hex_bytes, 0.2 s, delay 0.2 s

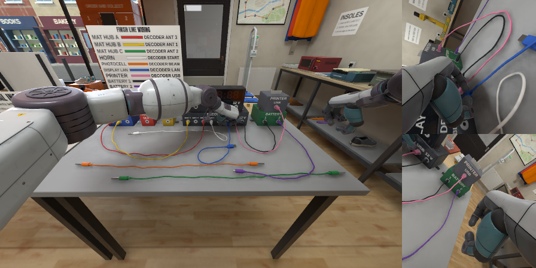R 501 253 431, 26 96 10, 0 -10 100, 5, tips 24 40 133, 26 77 136, 9 54 93. L 148 364 658, 7 86 50, -100 9 -1, 1, tips 23 -44 132, 27 -75 135, 9 -56 78. Base. Head 0 33. Camera 398, 0 55 84, 100 0 0

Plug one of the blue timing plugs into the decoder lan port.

800800800800800800F4B800800800800800800800800800800800800800800800FFF800800800800800800800800800800800800800800
